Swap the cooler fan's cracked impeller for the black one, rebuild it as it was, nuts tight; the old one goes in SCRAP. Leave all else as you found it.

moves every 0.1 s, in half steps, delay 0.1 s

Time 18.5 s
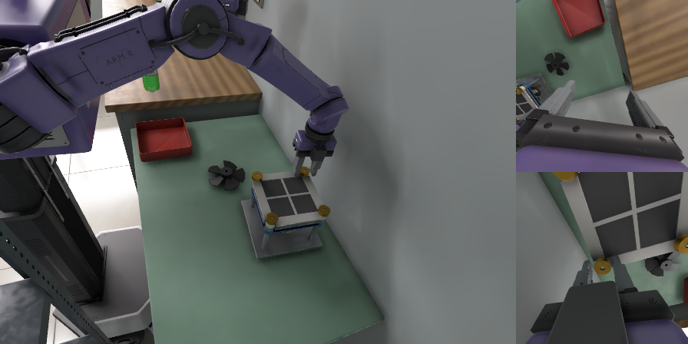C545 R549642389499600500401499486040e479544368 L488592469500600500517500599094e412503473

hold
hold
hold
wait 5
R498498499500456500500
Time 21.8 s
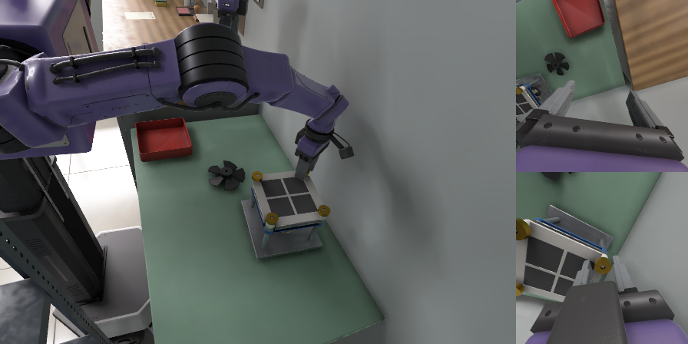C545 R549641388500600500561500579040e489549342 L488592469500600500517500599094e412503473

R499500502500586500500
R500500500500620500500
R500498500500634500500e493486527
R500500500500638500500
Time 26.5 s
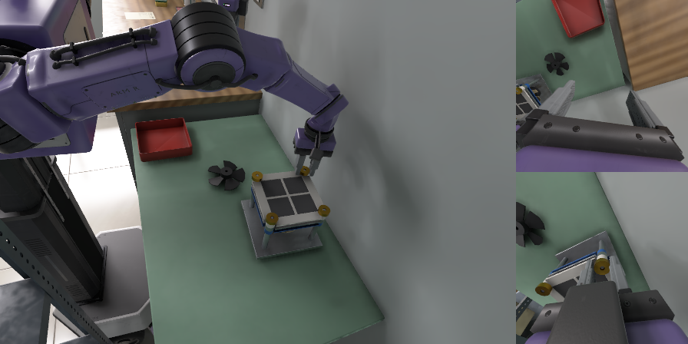C545 R549641389500600500600500510029e487546347 L489593470500600500517500599094e412503473

R500500497500368500500
R500500497498406499500
R500500497498448499511
hold
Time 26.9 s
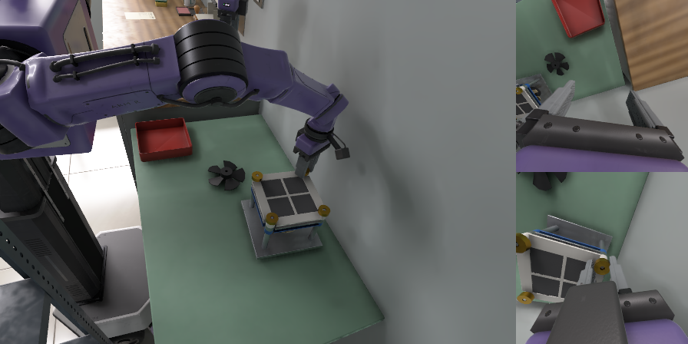C545 R549641389500600500572500569029e489549343 L488592469500600500517500599094e412503473

hold
hold
R500500500500506500500
R500500500500544500500
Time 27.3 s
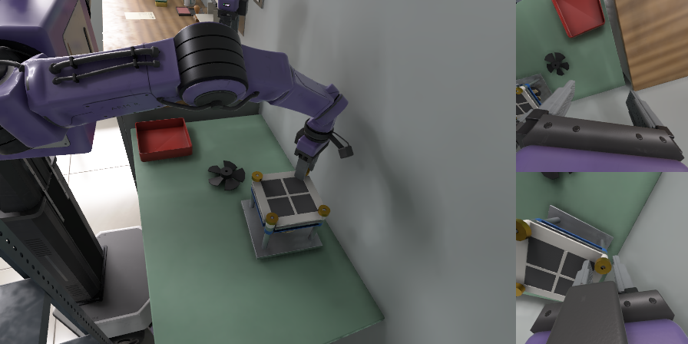C545 R549641388500600500561500579040e489549342 L489592469500600500517500599094e412503473

R500500500500586500500
R500500500500620500500
R500500500500632500500
R500498500501638498500e492486524
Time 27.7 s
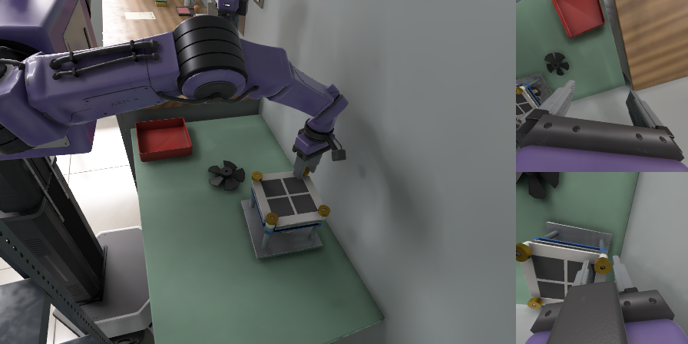C545 R549641388500600500586500552040e488547345 L489592469500600500517500599094e412503473

R500498500501638498500
R498500499500638500500
R498500499502638501500
R500498500502638501500
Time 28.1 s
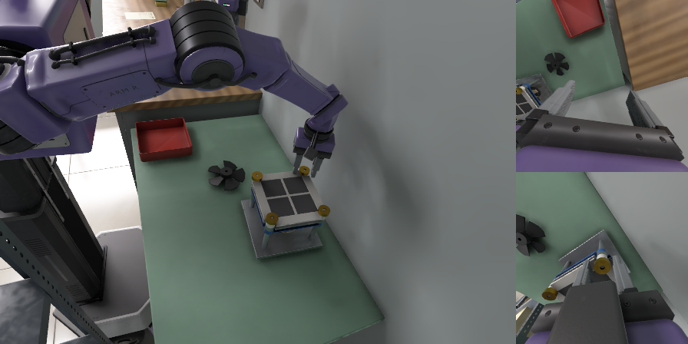C545 R548641388500600500597500477040e486545349 L488592469500600500517500599094e412503473

R500498500500638500500
R500500500500638500500
R500500500500638500500
R500500500500640500500
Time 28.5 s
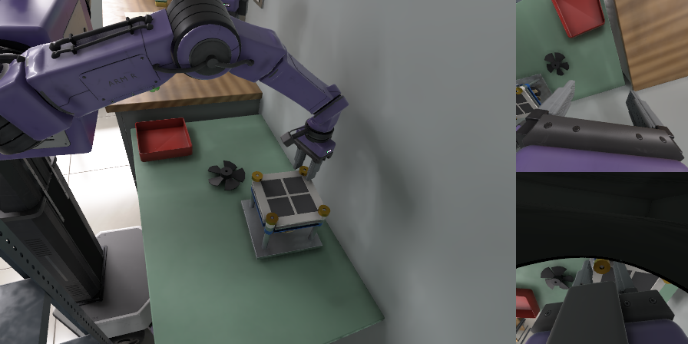C545 R548641388500600500553500415040e484544355 L488592469500600500517500599094e412503473

R500498500500640500500
R500498500500638500500
R500498500501638498500
R500500500500638500500
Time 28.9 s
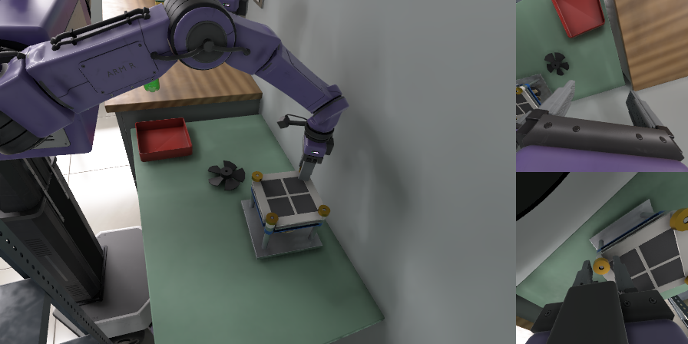C545 R548641388499600500486500401040e482543360 L488592469500600500517500599094e412503473

R500500500500638500500
R500500500500638500500
R500500500500632500500
R500500500500596500500
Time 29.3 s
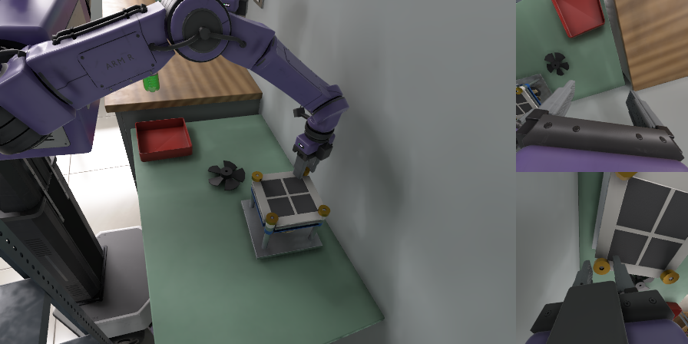C545 R548641388499600500415500448040e480543365 L488592469500600500517500599094e412503473

hold
hold
R500500500500504500460
hold
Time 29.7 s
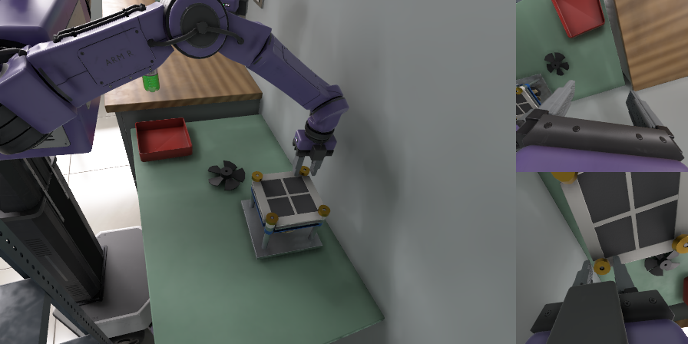C545 R548641388499600500401499487040e479544367 L488592469500600500517500599094e412503473

hold
hold
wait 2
R500500500500456500500
R500500500500412500500
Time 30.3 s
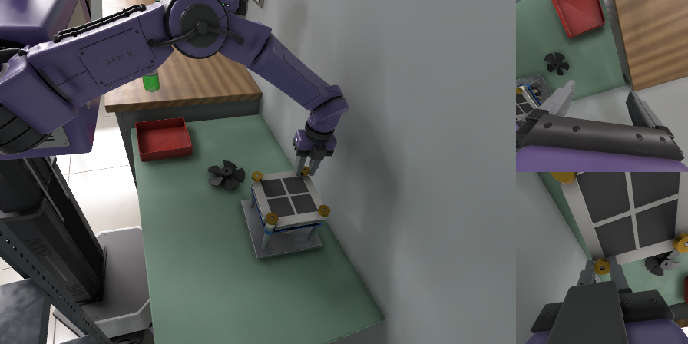C545 R549641388499600500401499487029e479544367 L488592469500600500517500599094e412503473

R500500500500378500500
R498500499500366500500
R498500499500362500500
R498500499500360500500
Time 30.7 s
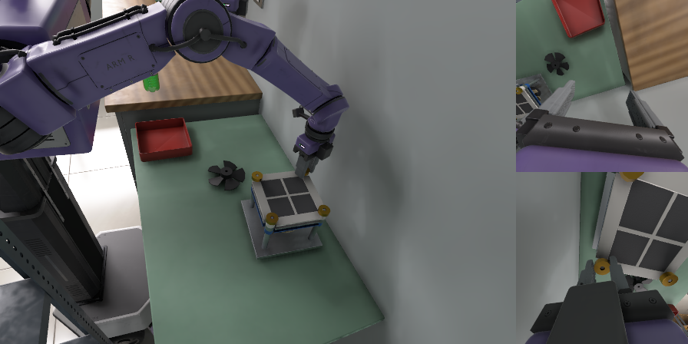C545 R549641388500600500423500437029e481543364 L488592469500600500517500599094e412503473

R498500499500360500500
R498500499500362500500
R497500498500362500500
R497500498500362500500
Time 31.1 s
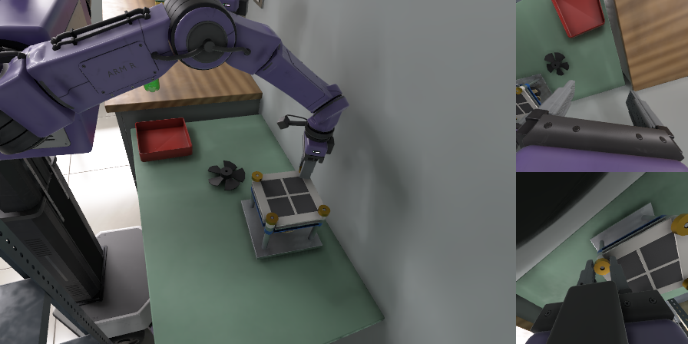C545 R549641389500600500500500400029e483543359 L489592469500600500517500599094e412503473

R497500498499362502500
R497500498499362502500
R498500496499360502500
R498500496500360500500
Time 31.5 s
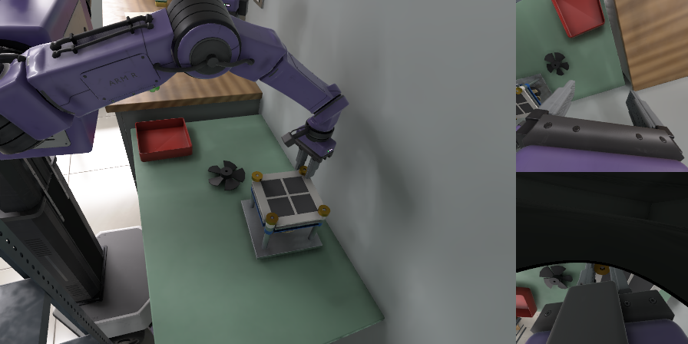C545 R549641389500600500571500429029e485544354 L489592469500600500517500599094e412503473

R498500496498360499500
R498500496498362499500
R498500496498362499500
R499500494498362499500
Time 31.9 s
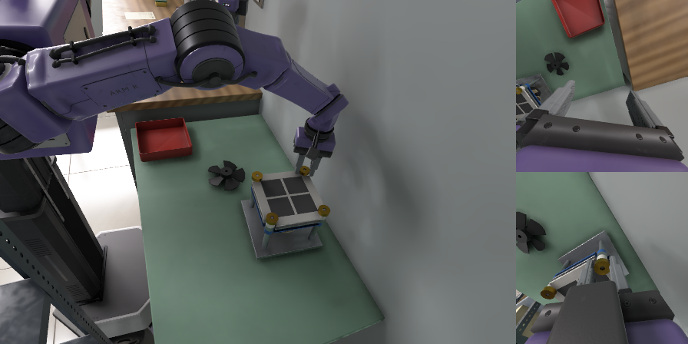C545 R549641389500600500600500500029e487545349 L489592469500600500517500599094e412503473

R499500494498362499500
R501500496498368499500e512520467
R501500496498404499500
R501500496500446500511
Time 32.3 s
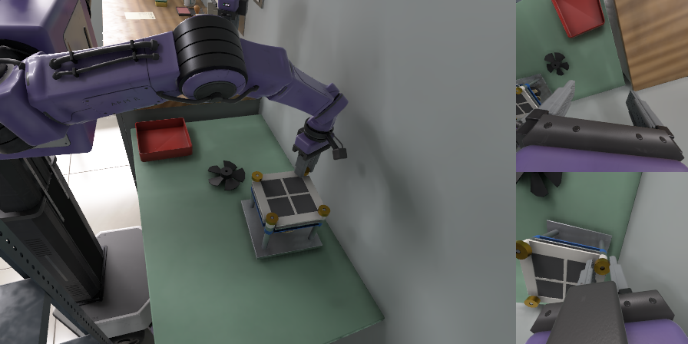C545 R548641389500600500572500569029e488548344 L488592470500600500517500599094e412503473

hold
hold
hold
R499500502500508500500
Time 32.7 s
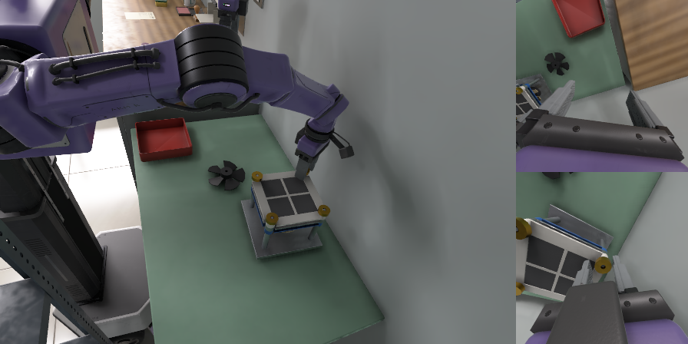C545 R549641388500600500561500580040e489549342 L489592469500600500517500599094e412503473

R499500502500544500500
R500500500500586500500
R500500500500620500500
R500498500500634500500
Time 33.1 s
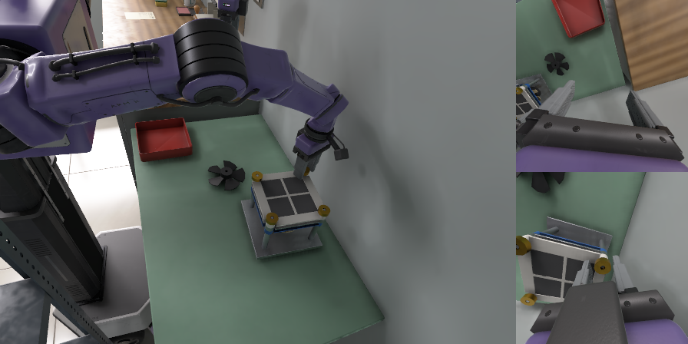C545 R549641388500600500580500560040e489548343 L489592469500600500517500599094e412503473

R500498500500638500500
R500498500500638500500
R500500500500638500500
R500500500500638500500
